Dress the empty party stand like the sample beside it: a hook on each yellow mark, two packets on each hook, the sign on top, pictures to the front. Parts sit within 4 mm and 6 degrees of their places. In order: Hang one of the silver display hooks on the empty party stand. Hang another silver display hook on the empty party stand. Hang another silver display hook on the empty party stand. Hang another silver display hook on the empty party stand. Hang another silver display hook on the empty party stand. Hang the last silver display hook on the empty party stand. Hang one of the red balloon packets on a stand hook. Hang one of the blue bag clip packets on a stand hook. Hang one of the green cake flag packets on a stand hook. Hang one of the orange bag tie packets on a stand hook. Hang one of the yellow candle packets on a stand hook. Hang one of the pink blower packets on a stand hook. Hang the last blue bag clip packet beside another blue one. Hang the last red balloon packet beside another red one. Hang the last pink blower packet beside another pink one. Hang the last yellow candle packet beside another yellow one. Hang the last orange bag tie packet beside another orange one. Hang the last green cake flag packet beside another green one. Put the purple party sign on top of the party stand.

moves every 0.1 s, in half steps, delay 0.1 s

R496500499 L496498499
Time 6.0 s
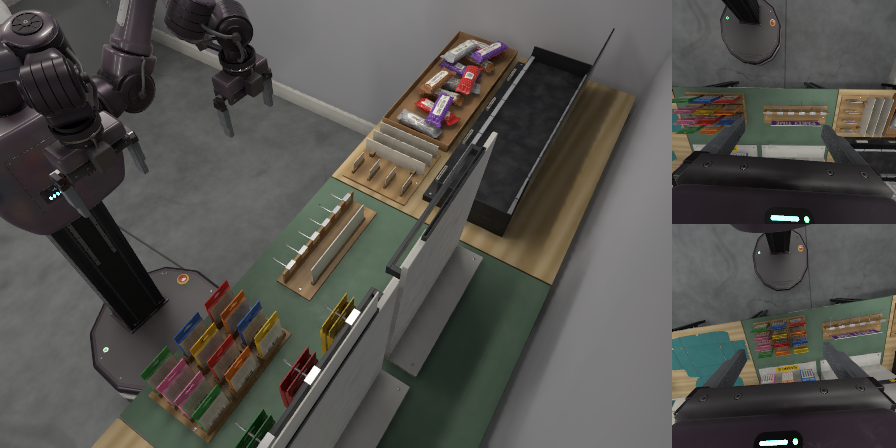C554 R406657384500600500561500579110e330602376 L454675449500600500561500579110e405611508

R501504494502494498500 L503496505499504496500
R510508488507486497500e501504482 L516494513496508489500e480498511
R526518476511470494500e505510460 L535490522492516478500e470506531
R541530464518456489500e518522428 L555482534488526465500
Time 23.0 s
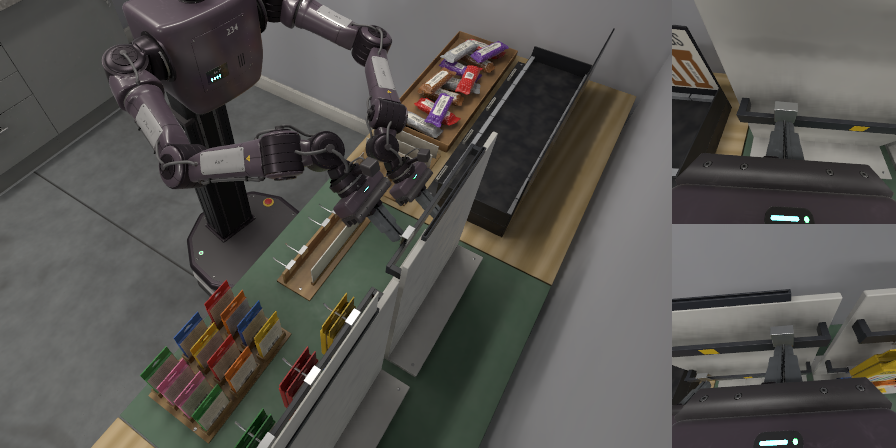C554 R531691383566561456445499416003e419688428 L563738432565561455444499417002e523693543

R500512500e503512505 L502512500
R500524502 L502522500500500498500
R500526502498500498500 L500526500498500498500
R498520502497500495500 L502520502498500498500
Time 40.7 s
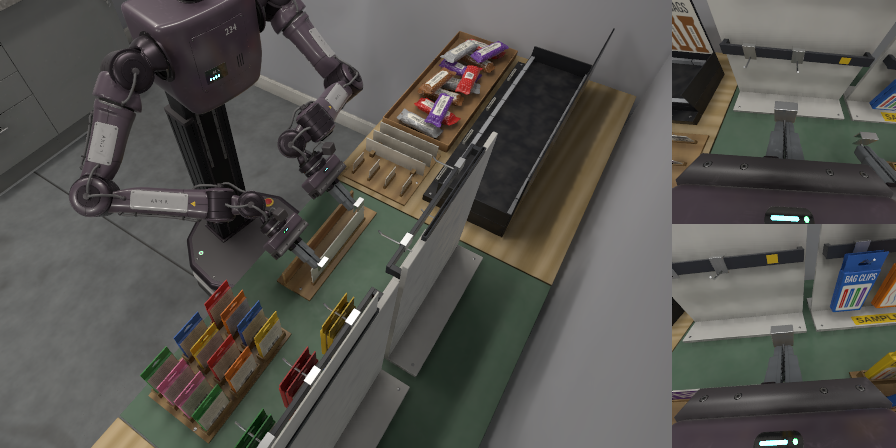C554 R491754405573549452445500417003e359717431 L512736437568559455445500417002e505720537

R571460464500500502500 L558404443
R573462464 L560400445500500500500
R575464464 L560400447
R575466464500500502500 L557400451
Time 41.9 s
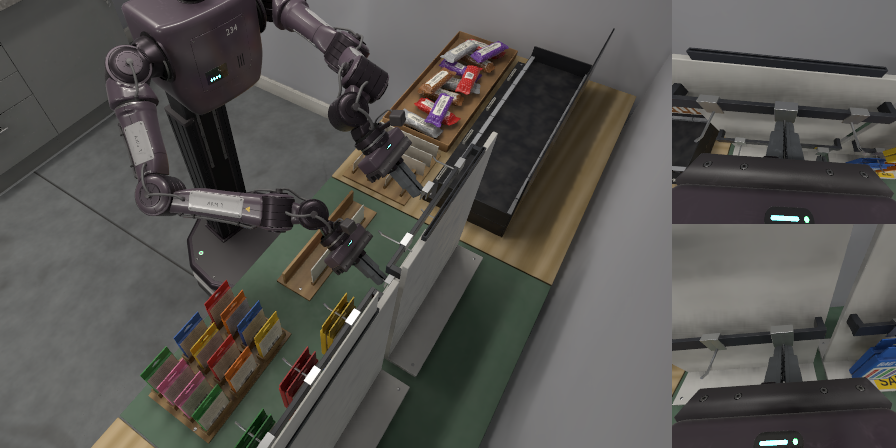C554 R527738385572551453445500416003e399713429 L542690410567560456445500417002e506680515

hold
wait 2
L497500506
hold
R497496504 L497498506
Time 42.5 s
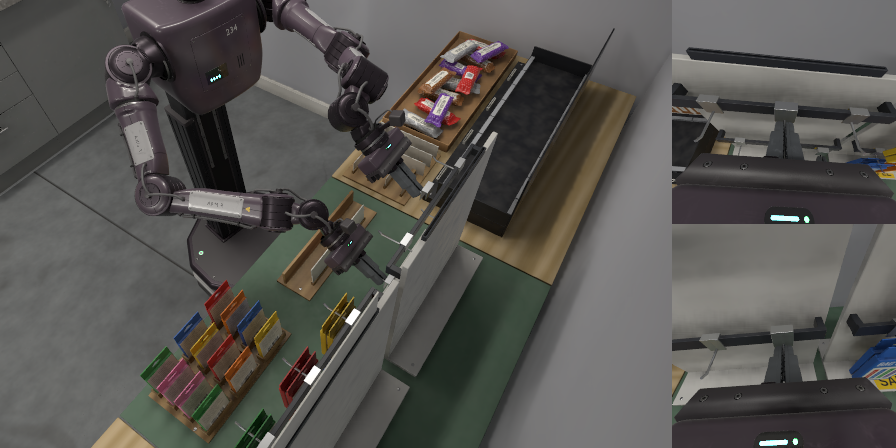C554 R527738385572551453445500416003e399713429 L542690410567560455445500417002e506680515

hold
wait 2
R513498494 L513498494502500502500
R527498486500500502500 L527498486
R524498490 L522498490500500502500
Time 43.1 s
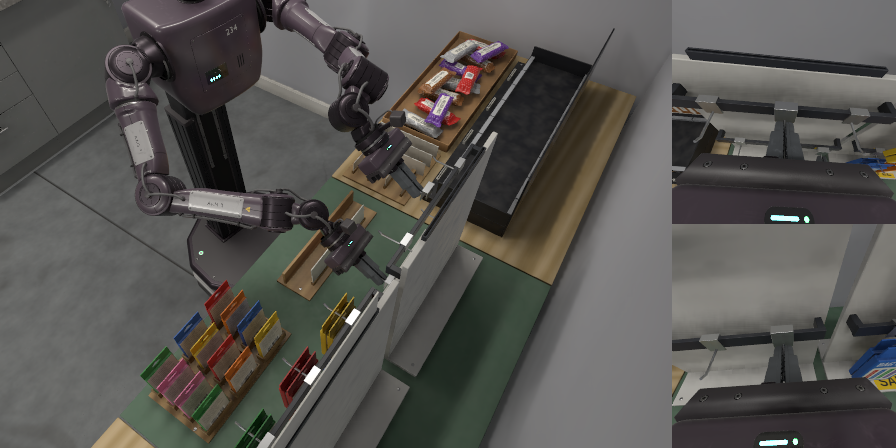C554 R527738385572551453445500417003e400712429 L542690410566560456445500417002e505678515

R513500496 L513500498
R502504500 L504504503
R500510500 L502512502
R500522502 L499524504498500500500
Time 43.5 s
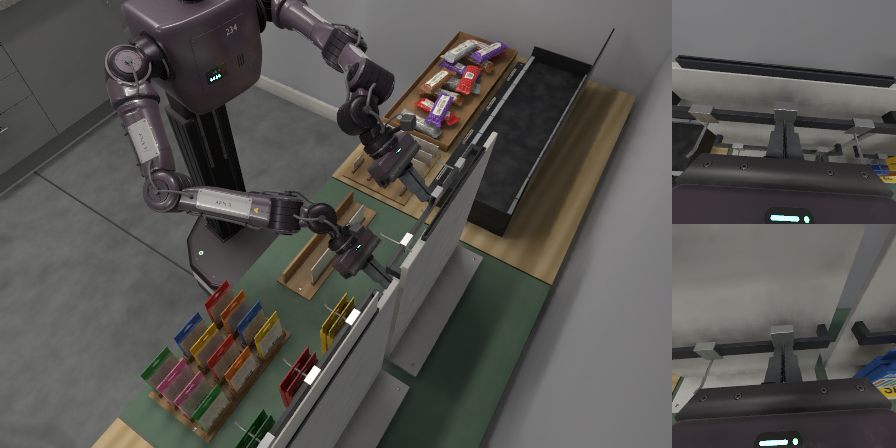C554 R531738383571552453445499416003e404711430 L547690407566561456445499417002e504676514

R500528502498500498500 L499526504498500498500
R500520502 L499520504498500498500
R500512502498500498500 L499512504498500498500
L499506506
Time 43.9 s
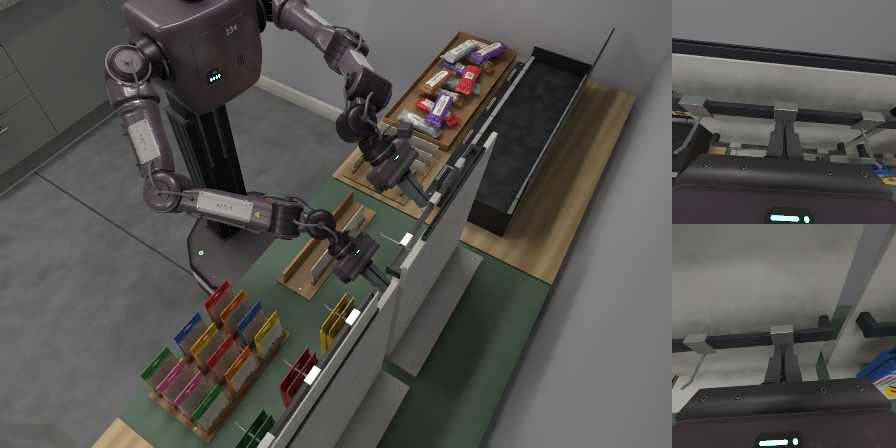C554 R531743382572550452445499416003e403712430 L546695407567560455445499417002e506679515

R499500504
hold
hold
R499498504500500500515 L499500504500500500515
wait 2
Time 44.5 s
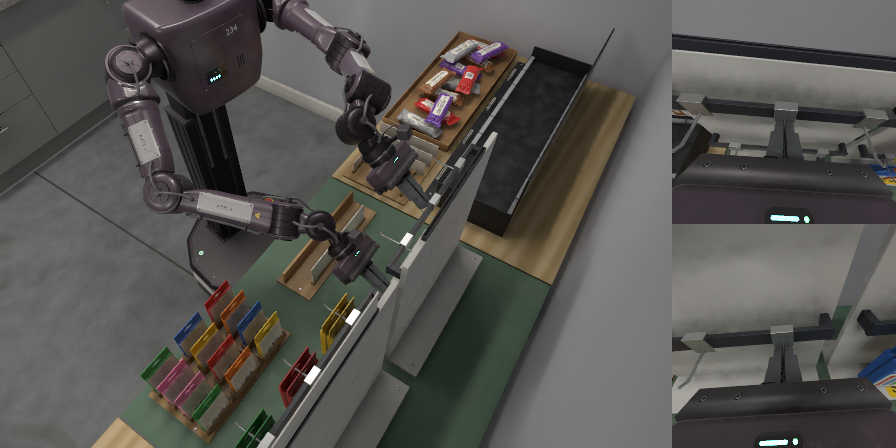C554 R531744383572550452445499416003e403713430 L547696407567559455445500417002e506680516

R498498502
hold
hold
R497496506 L495496507
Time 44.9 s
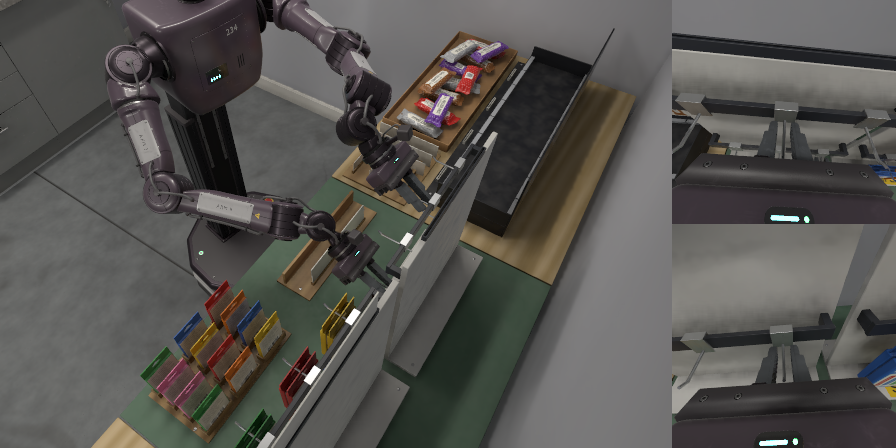C554 R531744382572550452445499416018e403713430 L547697407567559455445500417017e506680516

R483486513 L483486513
R468478521 L470474523
R448474530e452514494 L451460538
R429476533500500500540e436516493 L440456557500500500508
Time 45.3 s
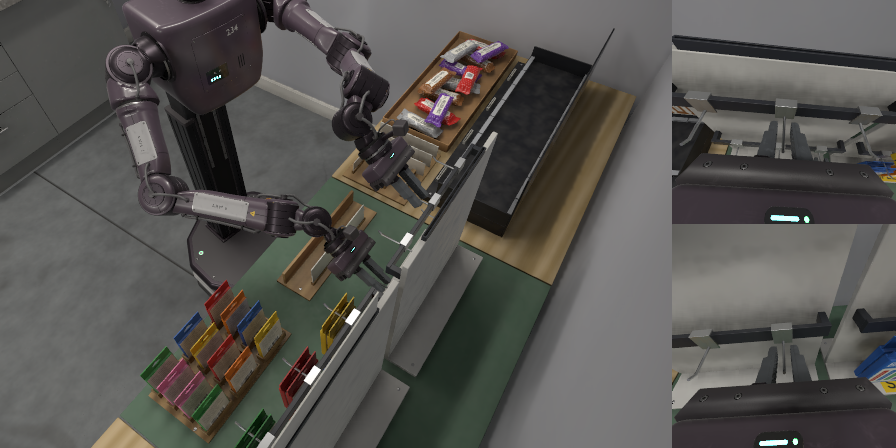C554 R527742385572550452445499417018e399714429 L543694409567559455445499417017e507681516

R414484528500500500540e420512492 L438468579498504500500e476578498
R407496523498500500540 L447482596496508497500e451632502
R405502522498500498540 L473508607493510493500e450646534
R403502524500500498540 L493532614489512492500e479632574
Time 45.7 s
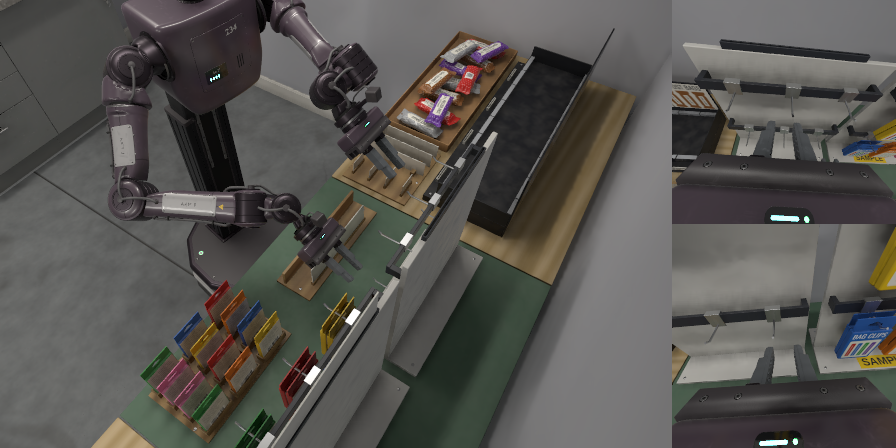C554 R509739390572549452445499417035e380716428 L531687425566557451441498419025e499700516

R411500523500498500540 L504540604490514490500e513602604
R426498520498500498500 L508540585490516490500e542564619
R432500517 L508542570489516492500e566530637
R437500513 L509540564491516492500e580498658
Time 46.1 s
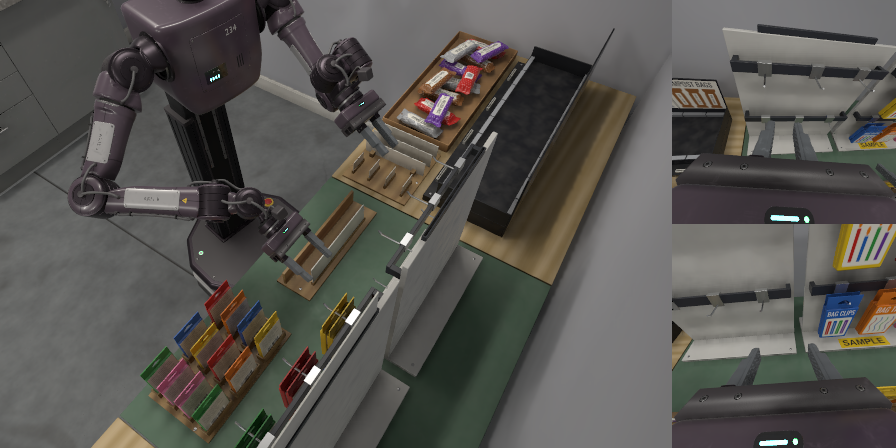C554 R489739395573548452445500416075e360713428 L531695446564548440433496426025e500724536

R441500514 L508538558491514492500e580470672
R443500515498500498500 L509538554491514494500e561454675
R445498513 L509538554491516494500e533450664
R439500514 L510540559489518492500e503452661
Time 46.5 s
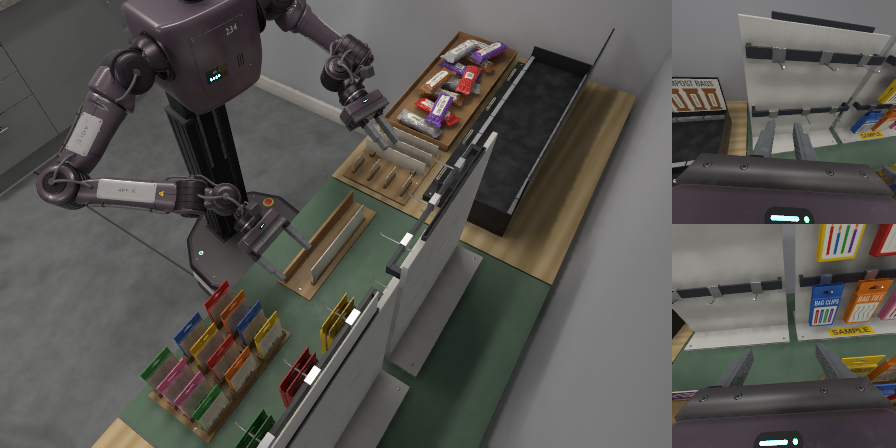C554 R476739398574547451445500417089e345705429 L533704459559540430425495434025e515720573

R429502514498500498500 L513546567488518490500e480444661
R420504515 L514548573486520489500e474418650
R410510515498500498500 L516554586482522487500
R401516509498500498500 L516562596480524486500
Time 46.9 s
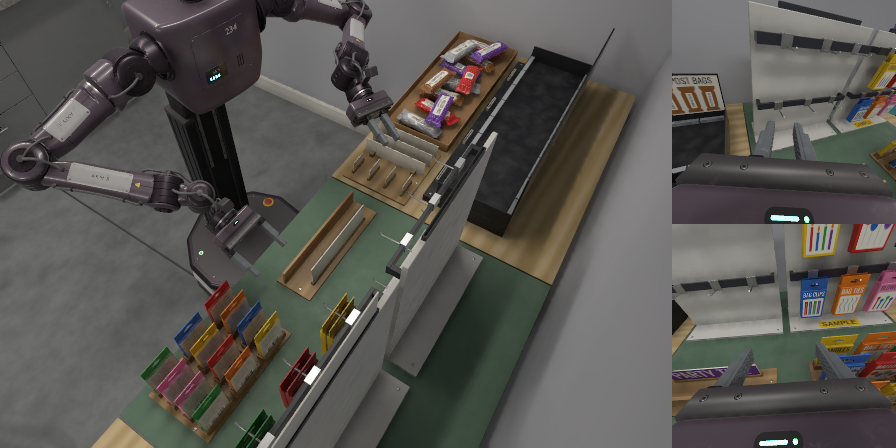C554 R460740401574546451445500416089e333688431 L535715473550530419416494446025e513706608

R398528501498500498500 L515564602480524486500
R400540489498500498500 L514564606482522487500
R409552476498500498500 L510560609486520487500
R421560466498500498500 L505558611488516490500
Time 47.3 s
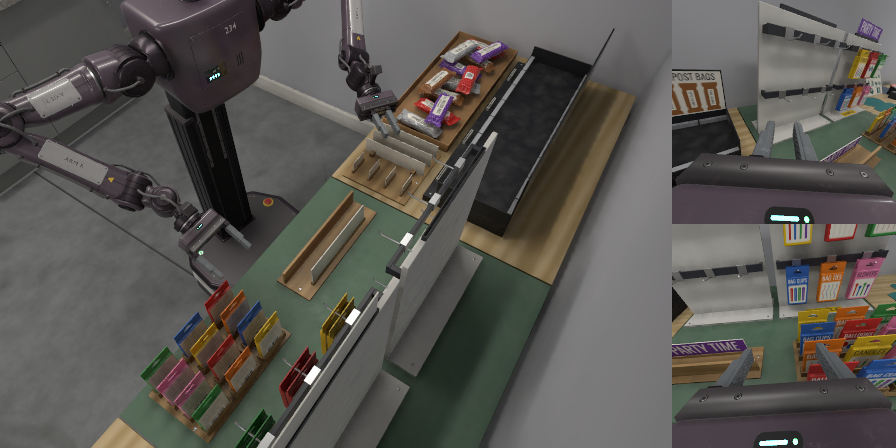C554 R441745402575544451445500416089e328665434 L538727493538515409408496461025e510679623

R437562465498500498500 L503550602491510494500
R453558468 L501542589494506497500
R472544473 L499528565
R489526482 L499516540
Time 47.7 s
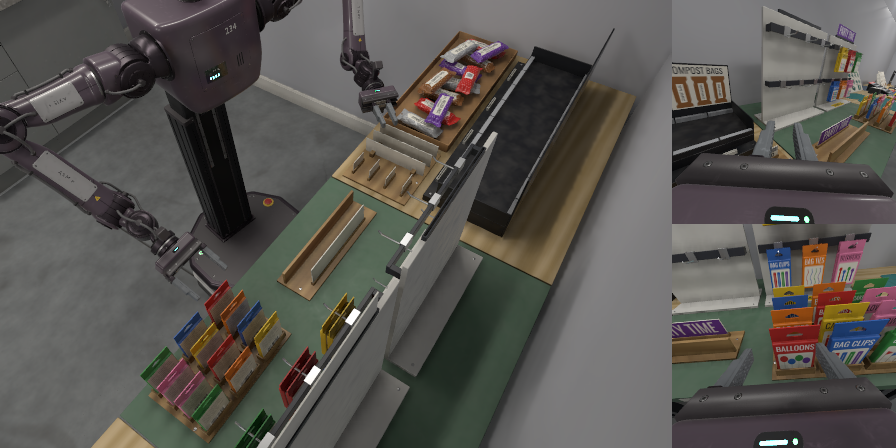C554 R424759393576542451446500416089e328668434 L539741518528506404404501472025e510672622

R498512489 L501508518
L501504506
hold
hold
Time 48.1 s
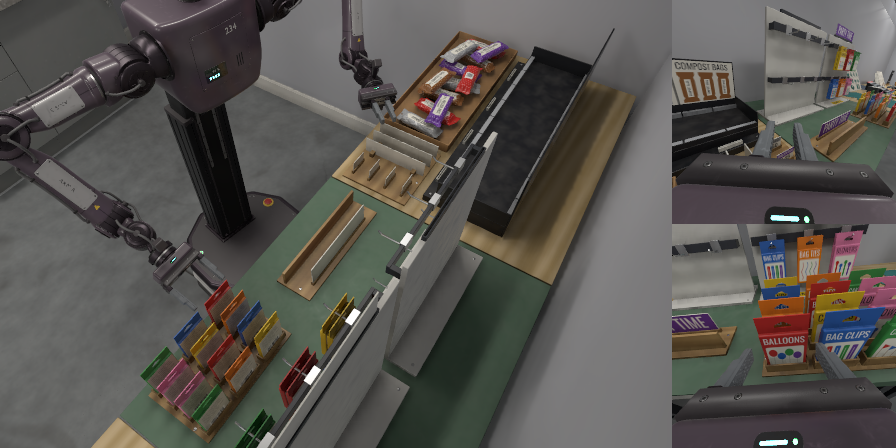C554 R423763391576542451446500416089e328672434 L539743523528506404404500472025e510672623

hold
hold
L500498500
L500498498
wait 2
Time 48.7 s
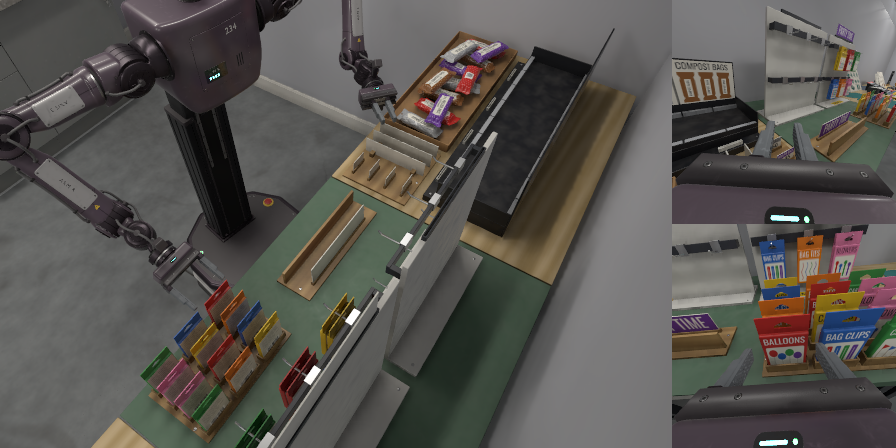C554 R423763391576542451445500416089e328672434 L539743523528505404404500472025e510673623

R514506492
R528514480
R530516479
R527514482
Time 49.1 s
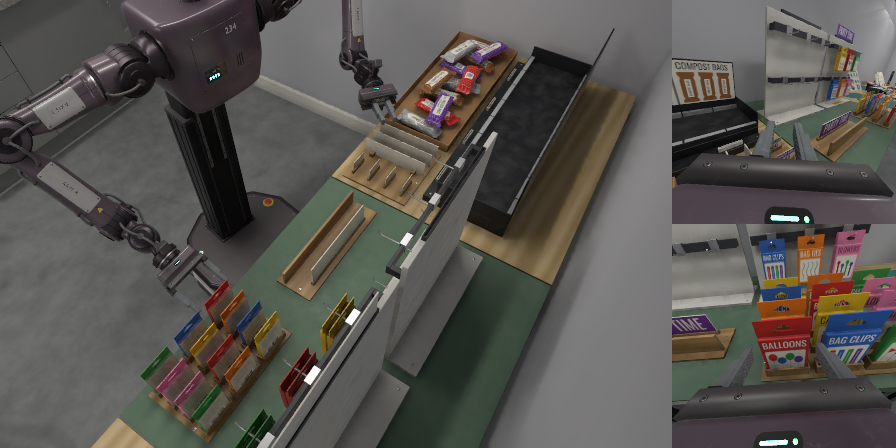C554 R426765388576542451445500416089e328676434 L539743523528505404404500472025e510673623

R518510489
R509504495500500500485
hold
hold
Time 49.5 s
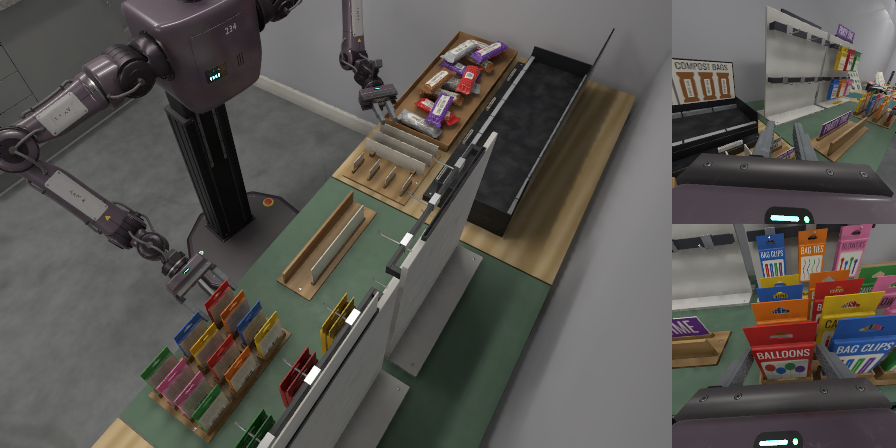C554 R431767385576542451445500416089e328682434 L539743523528506404404500472025e510673623

hold
hold
hold
R498498502500500500497
R498492502
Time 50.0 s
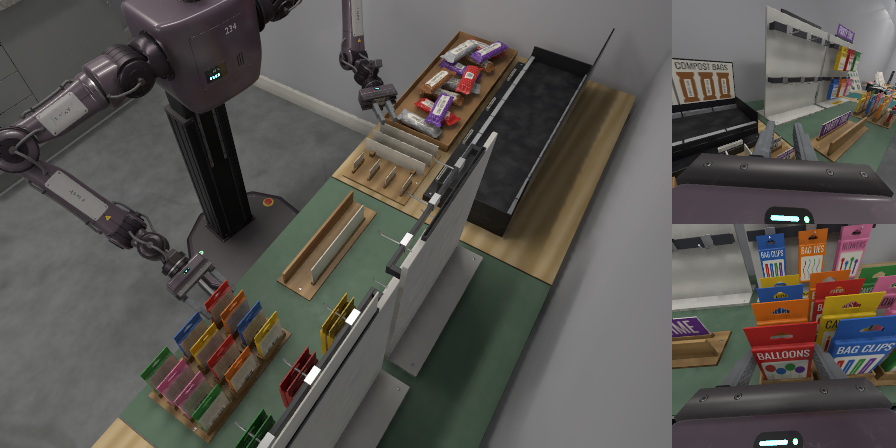C554 R431767385576543451445500416076e328682434 L539743523528506404404500472025e510673623

R500482502
R500466502
R501452504
R518440525
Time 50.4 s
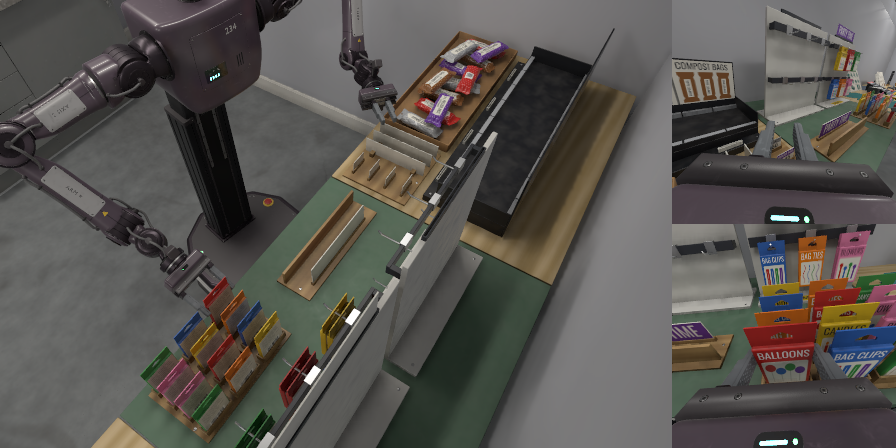C554 R431762386576543451445500416076e328678433 L539743523528505404404500472025e510673623

R541432548
R562428561
R578426568
R588428566
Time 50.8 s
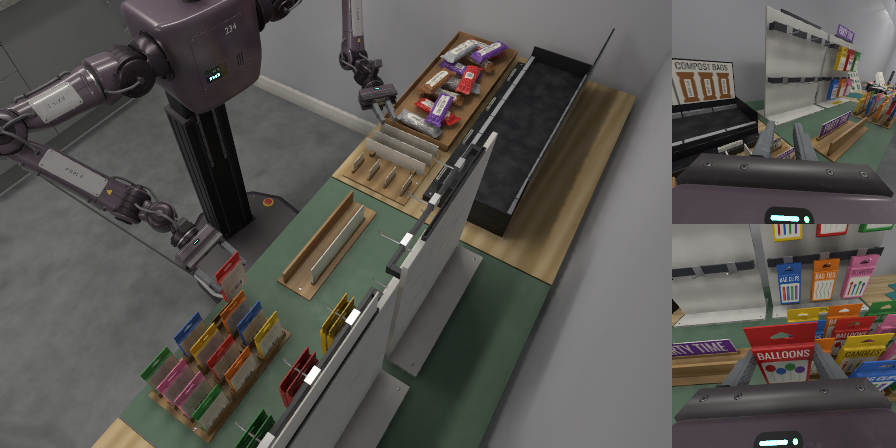C554 R439749394576543451445500416076e328671433 L539743523528505404404500472025e510673623

R596432557
R602434546
R608436533
R614440522e597626478
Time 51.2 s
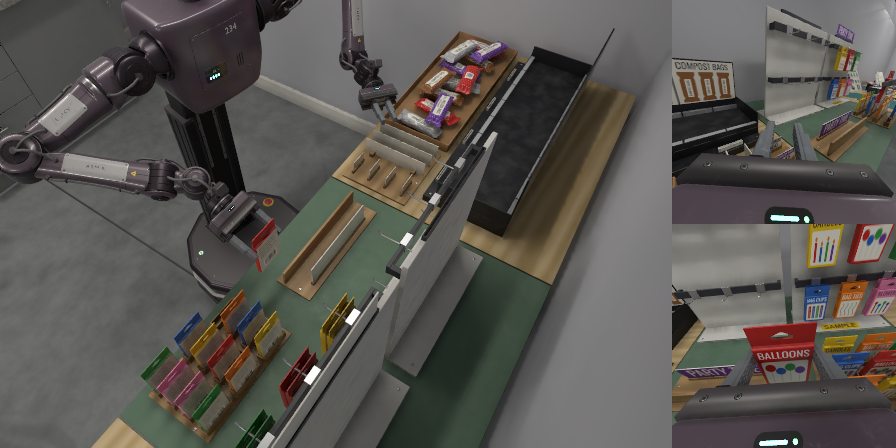C554 R464732408576542450445500416076e332687432 L539743523528505404404500472025e510673623

R616446512
R618448508
R618448508
R618448510
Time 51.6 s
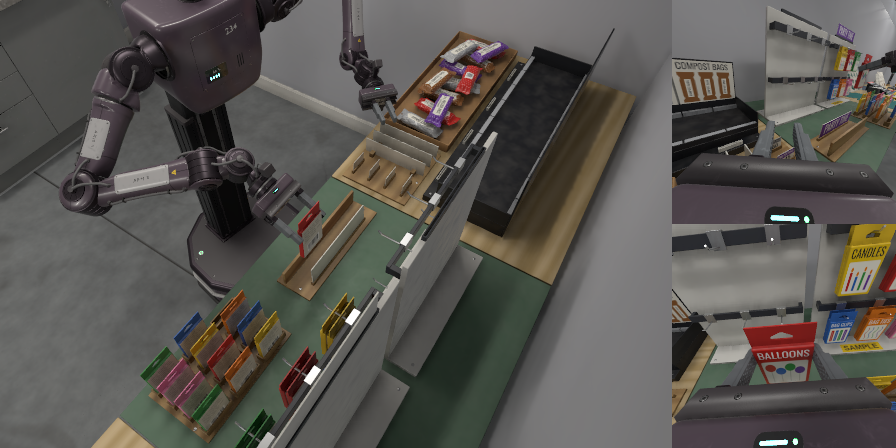C554 R491720410576542450445500416076e358711427 L539743523528506404404500472025e510673623

R618446510
R615446514
R610448519
R598452521
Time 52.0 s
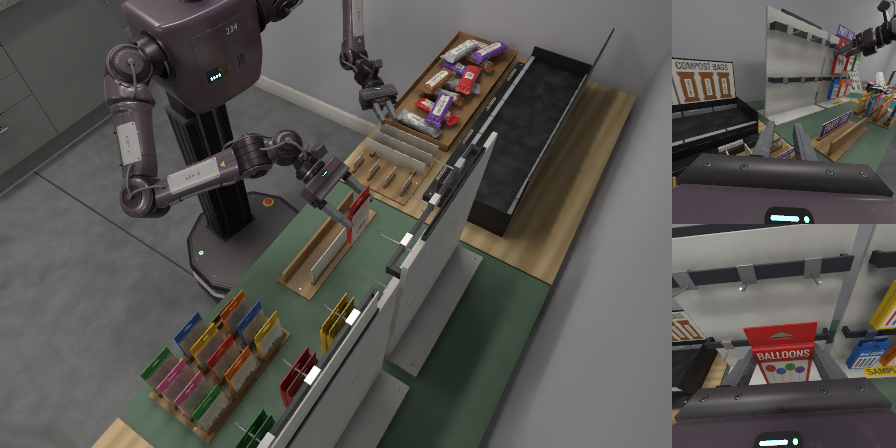C554 R518708412576543450445500416076e390714427 L540743523528505404404500472025e510672623

R580460518e586474519
R553476511
R530488505
R510496500
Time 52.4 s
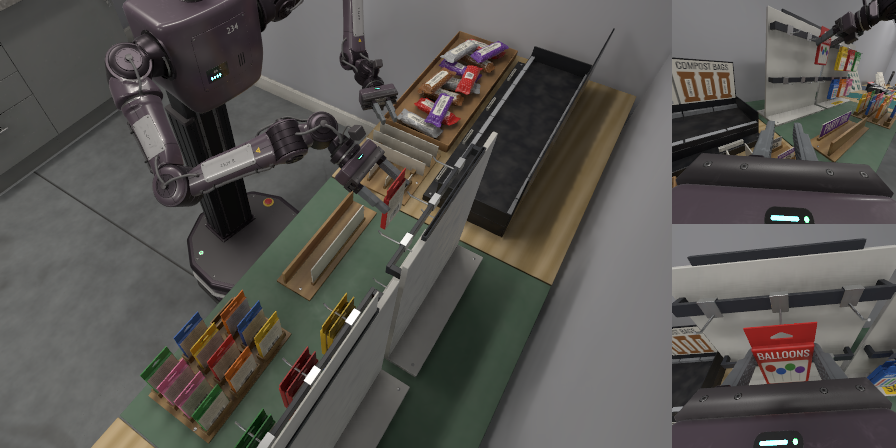C554 R534701416576543450445500416076e409708431 L540743523528505404404500472025e510672623

hold
hold
hold
hold
hold
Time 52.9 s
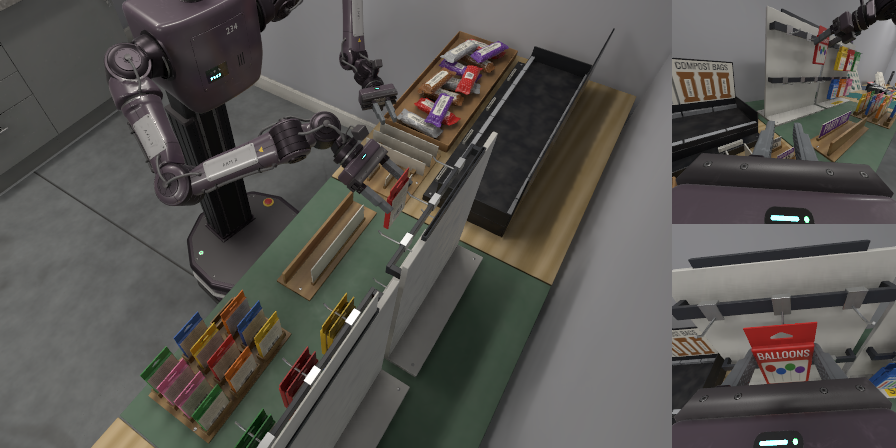C554 R535701416576543451445500416076e411707431 L539743523528505404404500472025e510672623

R494498499
R494498497
hold
hold
hold
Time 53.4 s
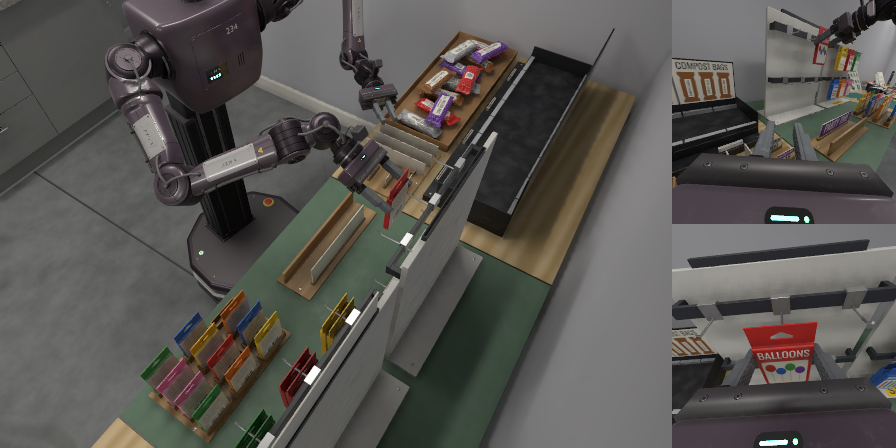C554 R535701415576543451445500416076e410708431 L539743523528505404404500472025e510672623

R505502495
R514506490
R516510489
R514514488
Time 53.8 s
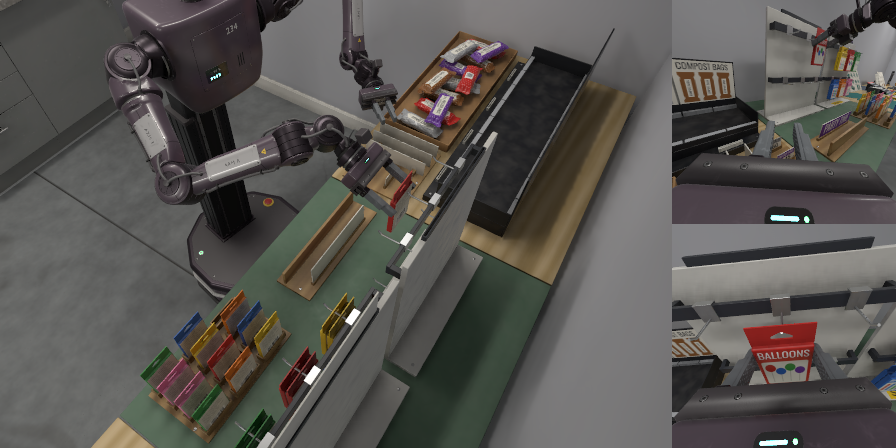C554 R538702414576543451445500416076e411707431 L539743523528505404404500472025e510672623

R515514486
R517514487
R521510483
R528502480
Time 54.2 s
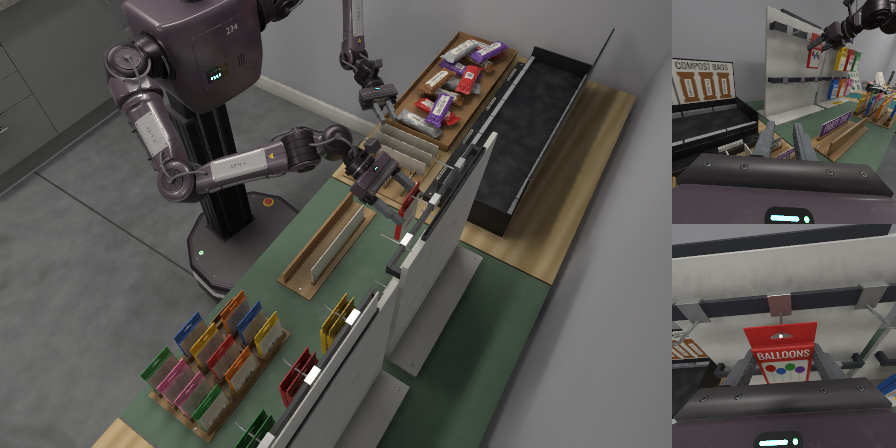C554 R542706411576543451445500416076e413705431 L539743523528505404404500472025e510672623

R525500482
R517500487
R505498493
hold
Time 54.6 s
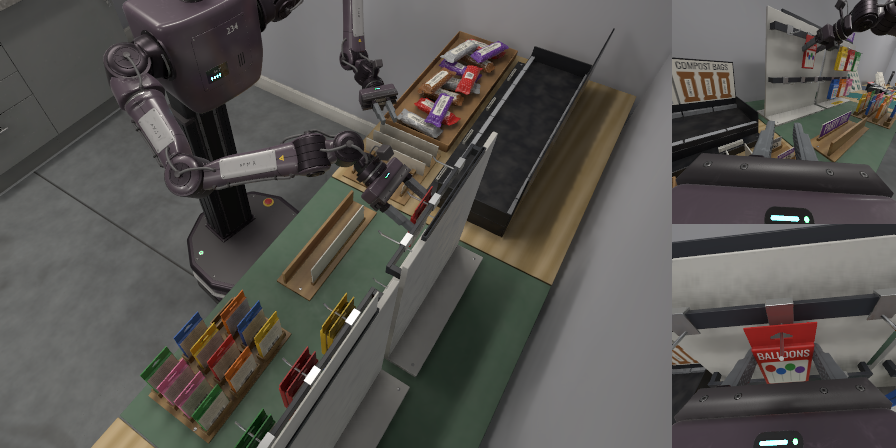C554 R548707407576543451445500416076e418702432 L540743523528505404404500472025e510672623

hold
R496498501
hold
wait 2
R498498502
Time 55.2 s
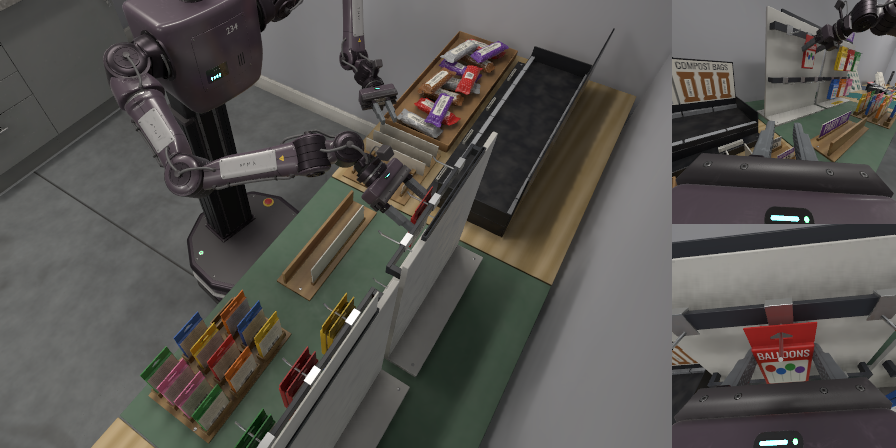C554 R548706407576543451445500416076e418702432 L539743523528505404404500472025e510672623

hold
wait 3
R494498501500500500514
hold
hold
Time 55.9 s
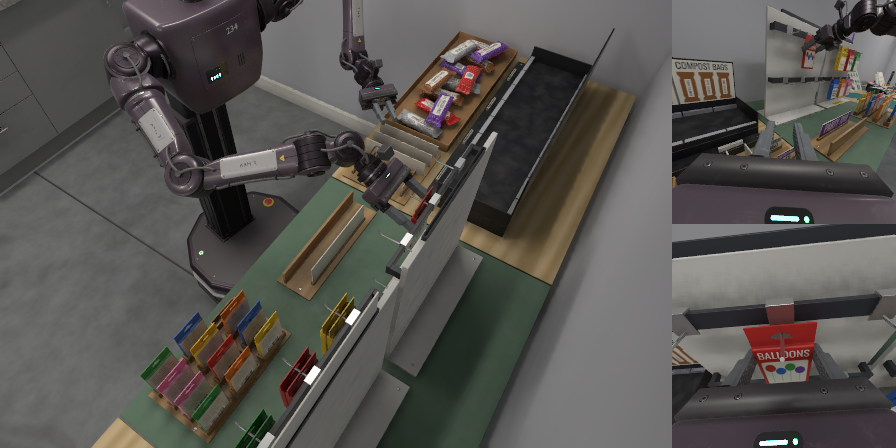C554 R548706407576543451445500416076e418702432 L539743523528505404404500472025e510672623

hold
R494498501
R482490509
R467484517
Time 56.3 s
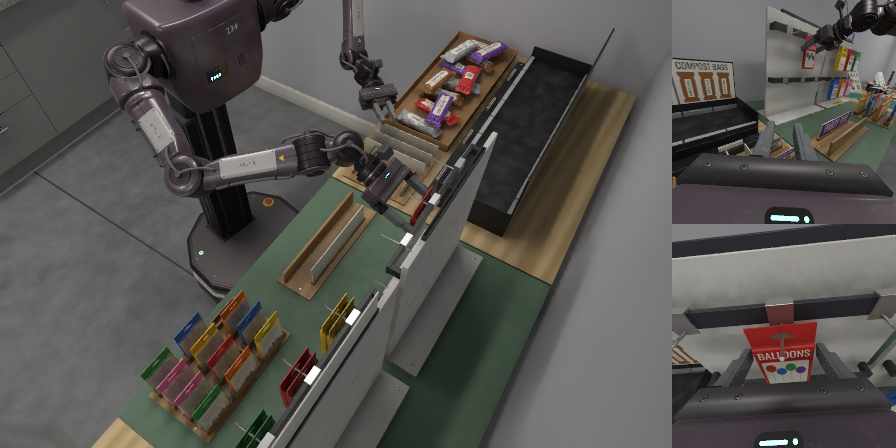C554 R547706408576543451445500416090e418702432 L539743523528505404404500472025e510672623

R449494512
R431510498
R407530484e418540480
R387544472e394540480
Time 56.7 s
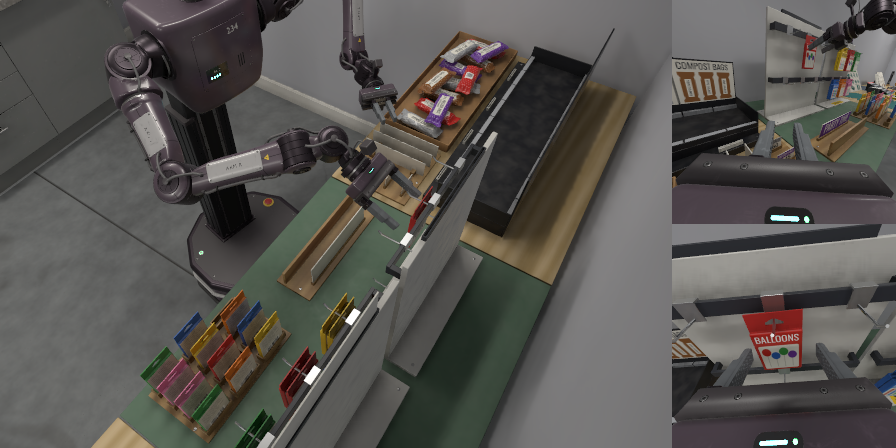C554 R537706410576543451445500416090e409706429 L539743523528505404404500472025e510672623

R377550471e377530481
R375548470
R375548472
R375548472
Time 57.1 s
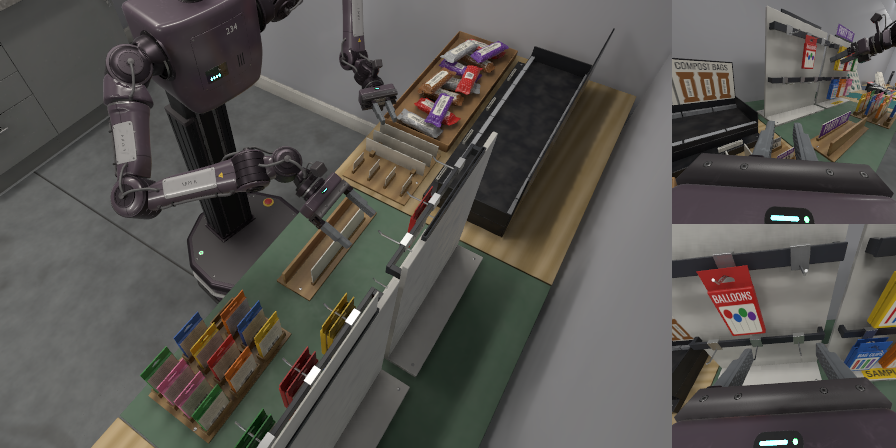C554 R511716403576542451445500416090e383712425 L539743523528505404404500472025e510672622

R373546472
R373542474
R372540476
R370538478
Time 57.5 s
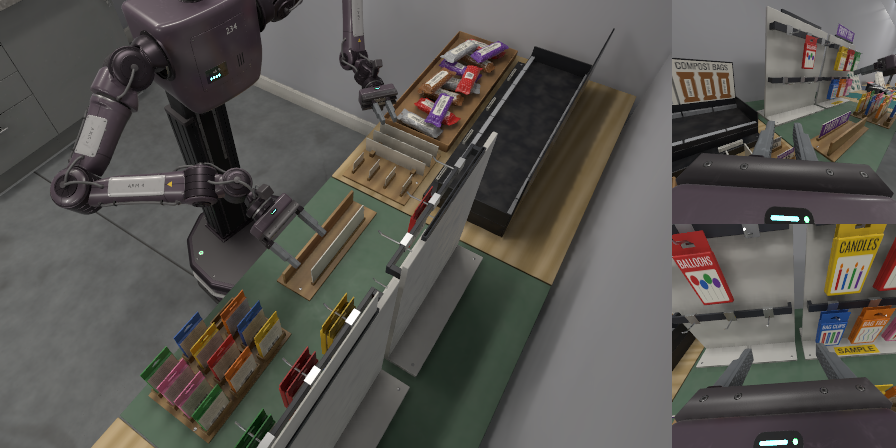C554 R487725398576543451445500416090e352705426 L539743523528505404404500472025e510672623

R372534480
R372534480
R372536476
R373536472
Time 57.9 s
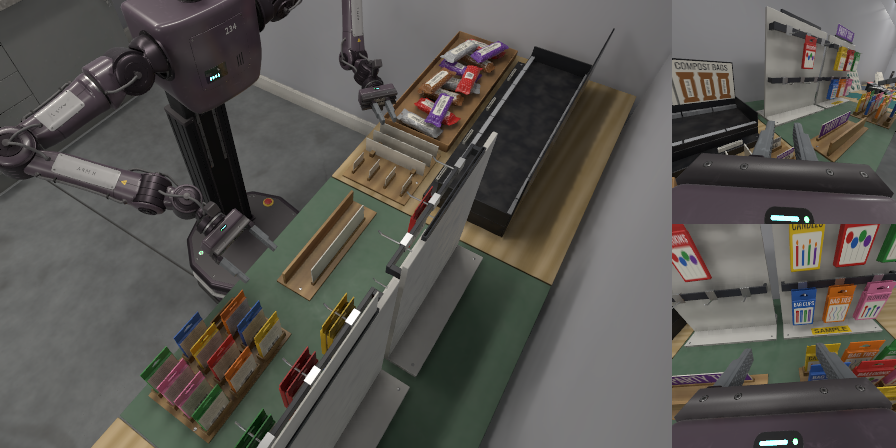C554 R455735393576543451446500416090e330678432 L539743523528505404404500472025e510673623

R376540465
R382548457
R393560449
R405568441
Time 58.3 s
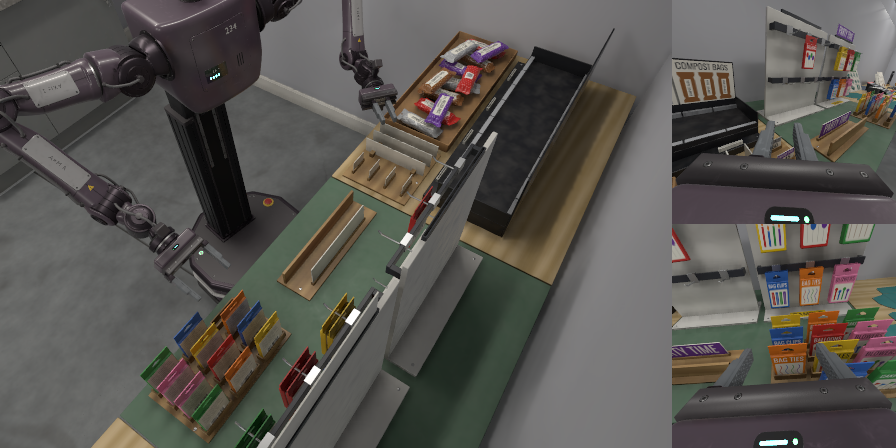C554 R427745386576543451446500416090e328658436 L539743523528505404404500472025e510673623

R425568442
R446562448
R470544462
R488526478
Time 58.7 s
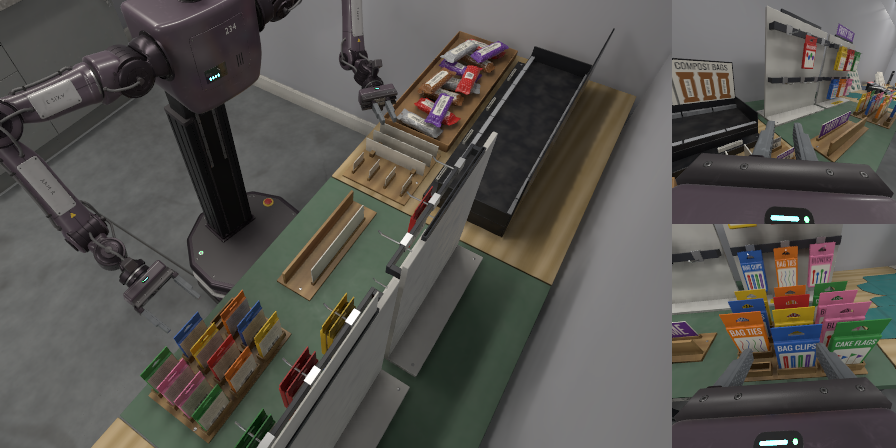C554 R412758374576543451446500416090e327666434 L539743523528506404404500472025e510673623

R495512491
hold
hold
hold
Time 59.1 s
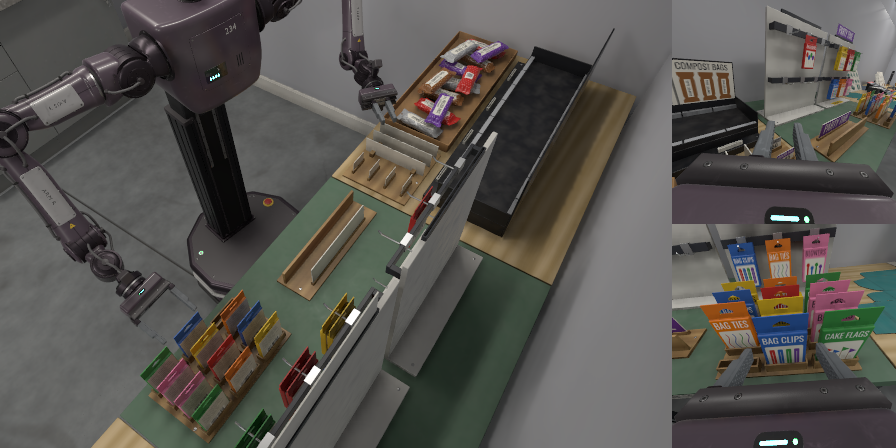C554 R409763370576543451446500416090e327671434 L539743523528506404404500472025e510673623

hold
hold
R502496500
hold
R500498502
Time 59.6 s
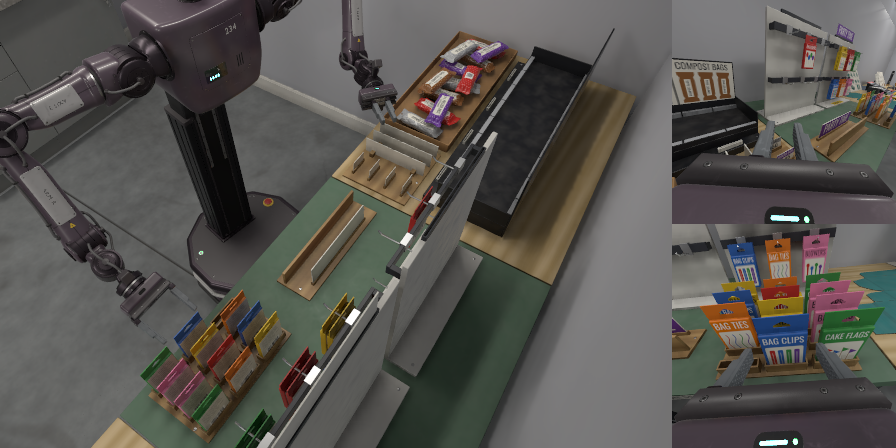C554 R409763369576543451445500416090e327671434 L539743523528506404404500472025e510673623

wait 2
R514506492
R529514483
R532516481
R527512484
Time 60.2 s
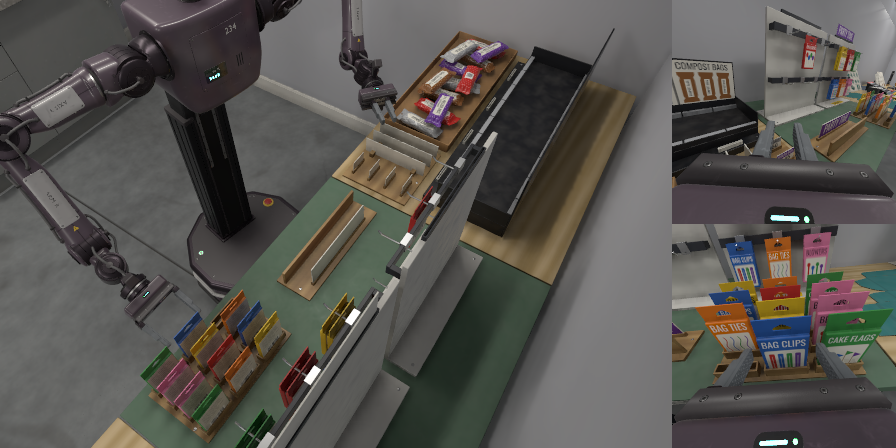C554 R412765368576543451445500416090e328675434 L539743523528505404404500472025e510673623

R518508491
R509502495498500500484
hold
R500498500
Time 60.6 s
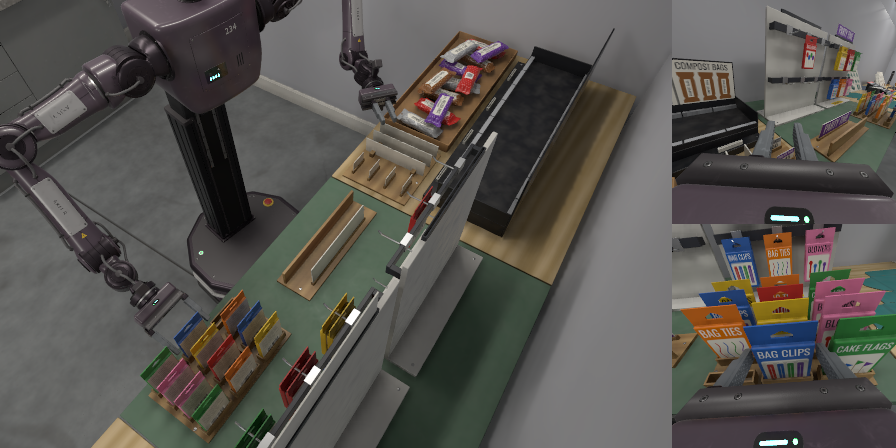C554 R417767365576542451446500416090e329680433 L539743523528505404404500472025e510673623

hold
hold
hold
hold
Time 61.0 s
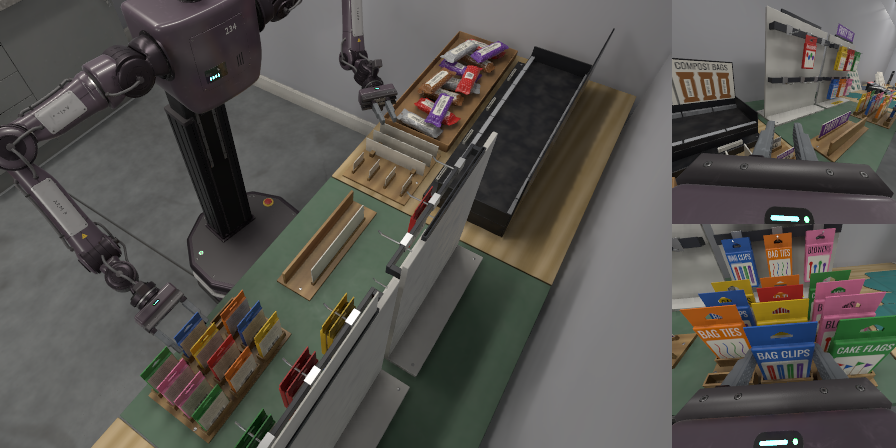C554 R417767364576542450446500416076e329680433 L539743523528506404404500472025e510673623

R497492504500500500497
R497482504
R500468502
R503456507
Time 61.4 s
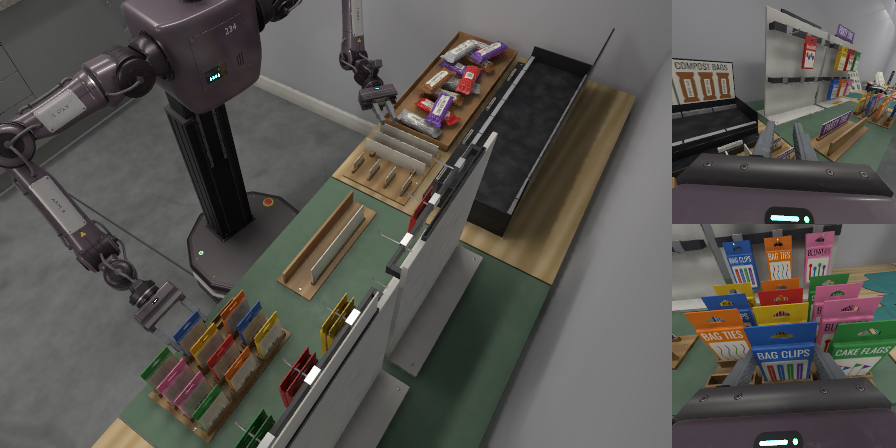C554 R417765365576542451445500416076e328679433 L539743523528506404404500472025e510673623

R514456525
R530462550
R550466576
R565470594
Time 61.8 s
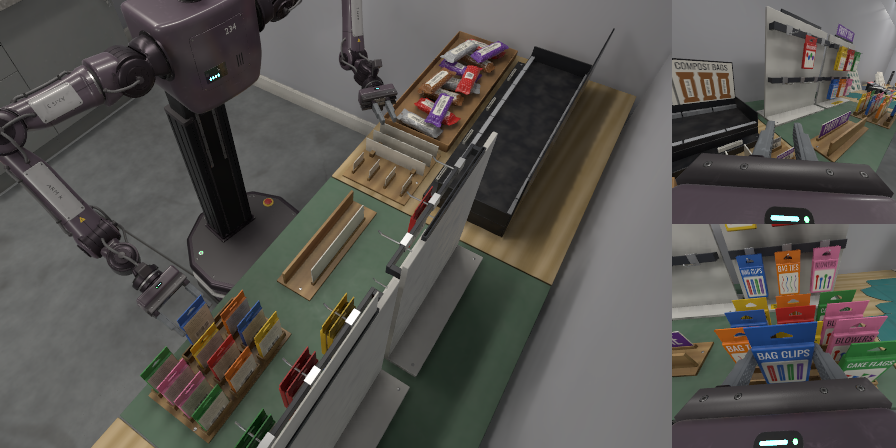C554 R422756372576542450445499416076e328670434 L539743523528505404404500472025e510673623

R572472600
R576474598500500498500
R583476595
R586478590
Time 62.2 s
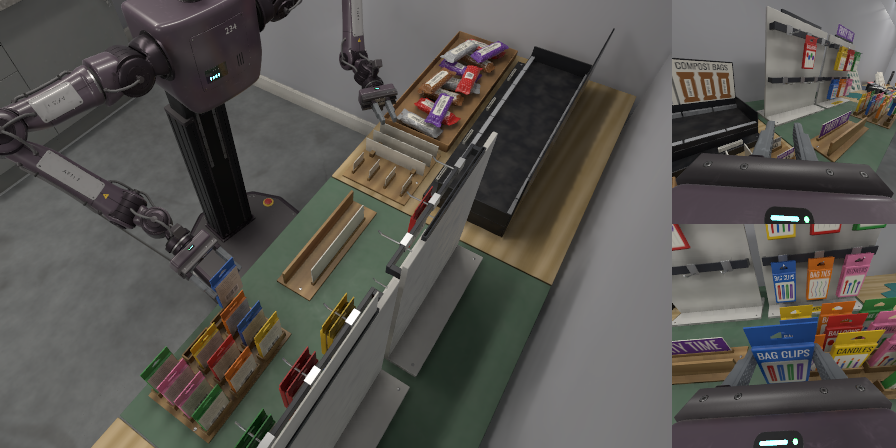C554 R436751391576542450445500416076e328671434 L539743523528505404404500472025e510673623

R591478583
R596478577
R604480569e556620493
R610484559e578622495
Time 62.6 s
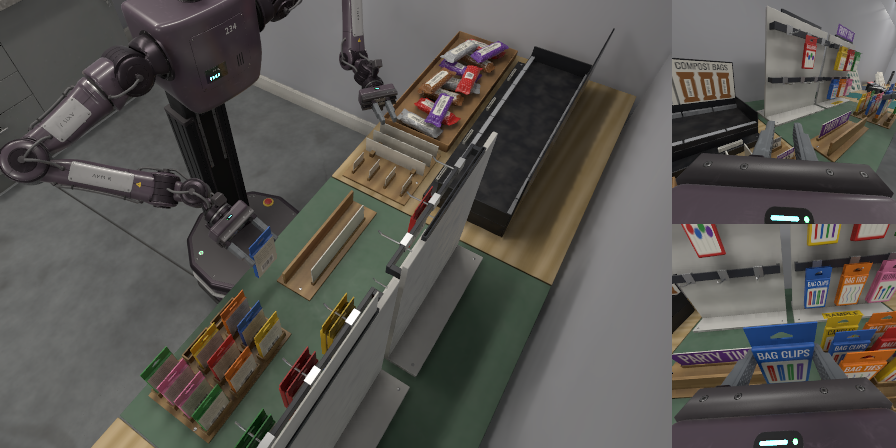C554 R460746412576542450445500416076e332690432 L539743523528506404404500472025e510673623

R615488548
R619490539
R620494533
R621498529
